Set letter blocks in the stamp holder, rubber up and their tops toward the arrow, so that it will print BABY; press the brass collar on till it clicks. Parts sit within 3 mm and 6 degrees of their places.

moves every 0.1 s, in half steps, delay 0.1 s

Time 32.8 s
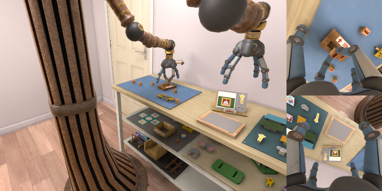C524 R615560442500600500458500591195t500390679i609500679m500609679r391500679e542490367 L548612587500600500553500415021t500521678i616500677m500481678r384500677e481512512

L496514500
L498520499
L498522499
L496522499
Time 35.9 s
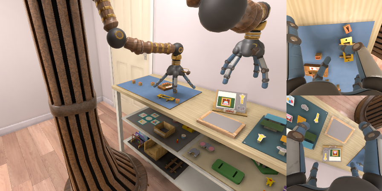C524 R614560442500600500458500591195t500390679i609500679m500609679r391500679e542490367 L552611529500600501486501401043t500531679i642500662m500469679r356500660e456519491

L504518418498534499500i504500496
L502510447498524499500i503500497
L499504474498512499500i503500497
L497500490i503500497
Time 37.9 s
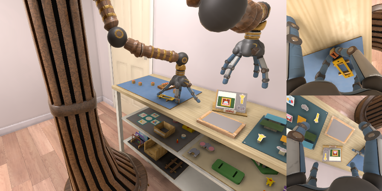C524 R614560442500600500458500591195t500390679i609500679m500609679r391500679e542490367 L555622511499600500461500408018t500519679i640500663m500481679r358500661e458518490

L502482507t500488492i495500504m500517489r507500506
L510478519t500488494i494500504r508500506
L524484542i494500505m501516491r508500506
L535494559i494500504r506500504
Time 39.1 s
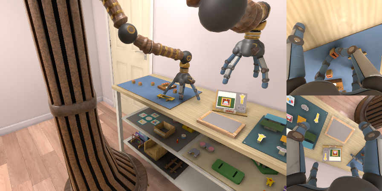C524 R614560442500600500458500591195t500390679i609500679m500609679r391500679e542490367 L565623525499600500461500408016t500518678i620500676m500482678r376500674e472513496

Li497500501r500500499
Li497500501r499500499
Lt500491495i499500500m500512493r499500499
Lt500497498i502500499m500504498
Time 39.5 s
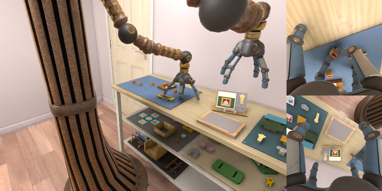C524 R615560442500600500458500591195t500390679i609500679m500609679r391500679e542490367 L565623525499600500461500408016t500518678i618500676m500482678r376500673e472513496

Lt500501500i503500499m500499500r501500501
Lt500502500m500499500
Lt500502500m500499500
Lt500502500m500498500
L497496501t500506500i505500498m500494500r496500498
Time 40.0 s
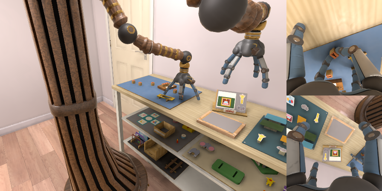C524 R615560442500600500458500591195t500390679i609500679m500609679r391500679e542490367 L565623525499600500461500408021t500520679i621500675m500480679r376500674e472513496

L498488499500506500500t500511500i514500491m500489500r487500492
L498476499500518500500i514500491r484500489
L497456501501540498500i511500492r488500491e490504494
L495442502500560500500i513500490r493500495e484508496
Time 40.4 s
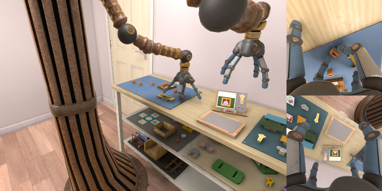C524 R615561442500600500458500591195t500390679i609500679m500609679r391500679e542490367 L565619525499600500451500413041t500530678i633500668m500470679r365500667e470514495

L495450502500572500500i511500491r495500496e488510508
L497466503500576500500r495500496e493508517
L497484503500578500500r494500495e499506519
L497496503499576502500r495500495
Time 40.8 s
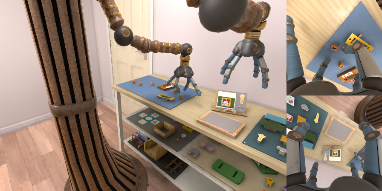C524 R614560442500600500458500591195t500390679i609500679m500609679r391500679e542490367 L565610525500600501413501451043t500531679i645500659m500468679r358500661e466517498

L497504501497576501500i501500499
L497508501498576499500
L497516501501574498500r497500497
L497522503500566500500r497500497
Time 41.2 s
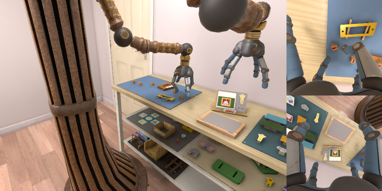C524 R615561442500600500458500591195t500390679i609500679m500609679r391500679e542490367 L565611525500600500400500501043t500531679i646500658m500468679r358500661e465519502

L497516501498546499500r497500497
L498508499498526499500
L497504501500510500500r497500497
Lr497500497
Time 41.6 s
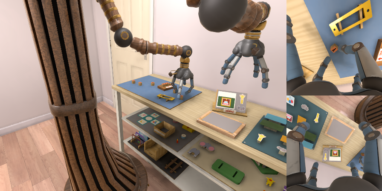C524 R615560442500600500458500591195t500390679i609500679m500609679r391500679e542490367 L565614526500600500407500537043t500531679i646500657m500468679r360500663e465519505

Lr494500494
hold
Lt500498500m500503500
L496504499t500496500m500505500
L497512497
L499524497501502498500t500496500m500505500
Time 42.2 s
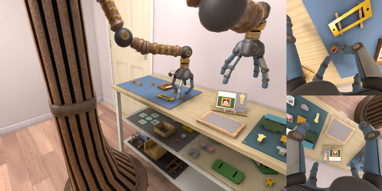C524 R614560442500600500458500591195t500390679i609500679m500609679r391500679e542490367 L565616525500600500408500538038t500529679i646500657m500471679r360500663e465519506

L498532499t500496500m500505500
L497526501t500496500m500505500e519490497
L497516501t500496500m500505500e517492496
Lt500496500m500505500
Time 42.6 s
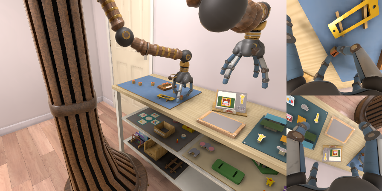C524 R615560442500600500458500591195t500390679i609500679m500609679r391500679e542490367 L565621525500600500408500539029t500525679i646500657m500476679r360500663e467518506

Lt500496500m500505500
Lt500501500m500501499
L495494507498502499500t500496498i498500502m500508496r495500496
L493476523498508499500t500491495i493500506m500514492r499500499
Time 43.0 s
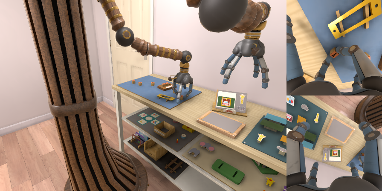C524 R614560442500600500458500591195t500390679i609500679m500609679r391500679e542490367 L565622525501600500408500539024t500523679i646500657m500479679r360500663e467518506

L489454545500514500500t500487493m500517490r504500503
L483440571500520500500i492500506m500516491r508500506
L478436594500524500500i492500506m500516491r507500505
L477452607500526500500i492500506r504500502
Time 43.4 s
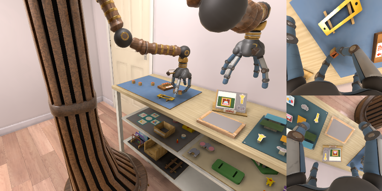C524 R615560442500600500458500591195t500390679i609500679m500609679r391500679e542490367 L563612537501600500413501550020t500521678i638500664m500481678r368500669e463521510

L478470612500528500500i492500505r501500500e514498529
L475486613500528500500i492500505e521496530
L476496611502526501500i492500505
L475506613502526501500i492500505r495500497
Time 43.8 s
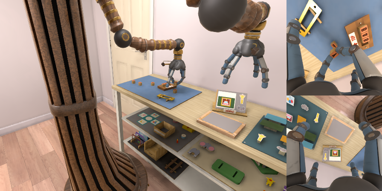C524 R614560442500600500458500591195t500390679i609500679m500609679r391500679e542490367 L559606558501600499424501565020t500521678i629500670m500481678r376500674e464521516

L477512609502526501500i491500505
L478516599502524501500
L483518581501522498500
L488514553501516498500i496500502
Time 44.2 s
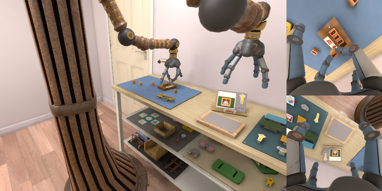C524 R615560442500600500458500591195t500390679i609500679m500609679r391500679e542490367 L554609584500600499441501580020t500521678i619500676m500481678r371500671e470519527

L492508527503510499500
L496502509
hold
hold
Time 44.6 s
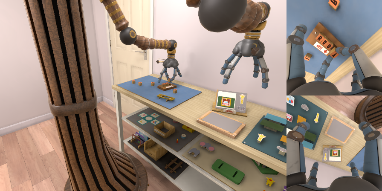C524 R615560442500600500458500591195t500390679i609500679m500609679r391500679e542490367 L553611590500600500446500584020t500521678i617500677m500481678r371500671e470519529

hold
L498498499
L499500497
L499504497500502500500
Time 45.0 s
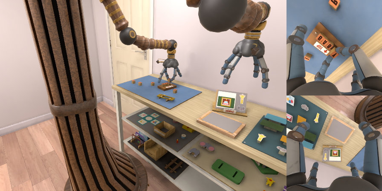C524 R615560442500600500458500591195t500390679i609500679m500609679r391500679e542490367 L553611589500600500446500584020t500521678i616500677m500481678r371500671e470519529

L499508497
L498512499e515492500
L496518499
L494520498
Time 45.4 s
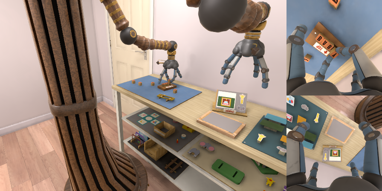C524 R615560442500600500458500591195t500390679i609500679m500609679r391500679e542490367 L553615589500600500447500585020t500521678i616500677m500481678r371500671e471518528

L494522500
L496520500
L496516500
L498510499
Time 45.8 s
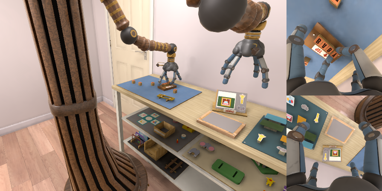C524 R614560442500600500458500591195t500390679i609500679m500609679r391500679e542490367 L553619589500600500447500585020t500521678i616500677m500481678r371500671e471518529

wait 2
Lt500491495i499500500m500512494
Lt500497498m500504498
Lt500501500i501500500m500499500
Lt500501500i501500500m500499500
Lt500502500m500498500
L496498500t500502500m500498500
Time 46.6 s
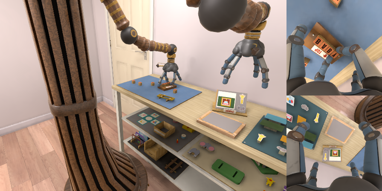C524 R615560442500600500458500591195t500390679i609500679m500609679r391500679e542490367 L553620589500600500447500585025t500523678i617500677m500479678r371500671e472518529

L496488500t500506500i505500497m500493500r497500498
L496478499500502500500t500511500i516500491m500487500r492500494
L494462487500510500500t500516500i517500490m500483500r493500495
L489450472500522500500t500514501i516500490m500483501r487500490
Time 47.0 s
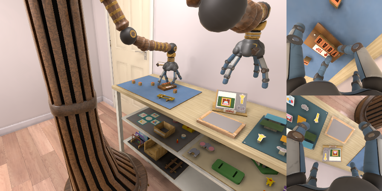C524 R615560442500600500458500591195t500390679i609500679m500609679r391500679e542490367 L552615587500600500449500586046t500534678i629500671m500469678r367500668e469519528

L481462443498536499500i515500489
L475482417498550499500i512500490
L469494400500558500500t500501500i509500493r495500496
L466498390500558500500r495500496
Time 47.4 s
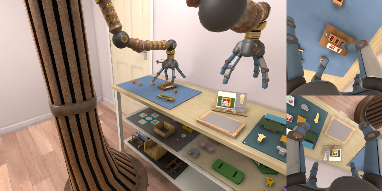C524 R614560442500600500458500591195t500390679i609500679m500609679r391500679e542490367 L549610574501600501476500597066t500543679i642500660m500458679r358500661e459524525

L467502388497558501500
L467504388497560501500
L467508388497560501500
L466514390497558501500r498500498
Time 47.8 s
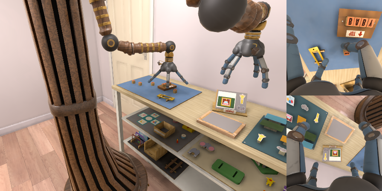C524 R614560442500600500458500591195t500390679i609500679m500609679r391500679e542490367 L541610546501600501526499596066t500543679i646500658m500457679r356500659e438529524

L470520402497556501500
L475520417497550501500
L483514446498536499500
L489508472498520499500r497500497
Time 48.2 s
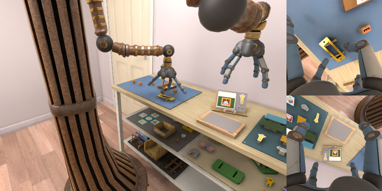C524 R614560442500600500458500591195t500390679i609500679m500609679r391500679e542490367 L536614528501600501559499581066t500543679i646500658m500457679r356500660e432530525

L495504491498508499500
hold
hold
hold
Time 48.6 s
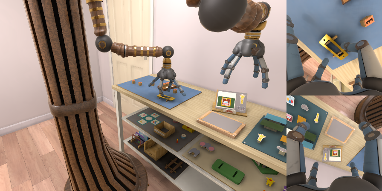C524 R615560442500600500458500591195t500390679i609500679m500609679r391500679e542490367 L536615527501600500562500579066t500543679i646500658m500457679r356500660e432530526

L498506499499500502500t500495500m500506500r498500498
L501516498
L503530499t500495500m500506500
L502540501t500495500m500506500
